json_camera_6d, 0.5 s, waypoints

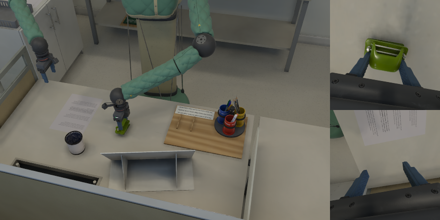R -651 -195 1999, 3 68 73, -23 71 -66, 80. L -232 72 1955, 3 68 73, 29 -71 65, 65. Base. Camera 1519, -3 -69 -72
{"right": {"position": [-0.651, -0.195, 1.999], "rotation": [0.972, 0.154, -0.180, -0.235, 0.712, -0.661], "gripper": 0.080}, "left": {"position": [-0.232, 0.072, 1.955], "rotation": [-0.957, -0.191, 0.218, 0.288, -0.706, 0.647], "gripper": 0.065}, "base": [0.000, 0.000, 0.000]}

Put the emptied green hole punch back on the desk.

{"right": {"position": [-0.651, -0.195, 1.998], "rotation": [0.972, 0.154, -0.179, -0.235, 0.712, -0.661], "gripper": 0.080}, "left": {"position": [-0.231, 0.087, 1.966], "rotation": [-0.957, -0.191, 0.218, 0.288, -0.704, 0.649], "gripper": 0.055}, "base": [0.000, 0.000, 0.000]}
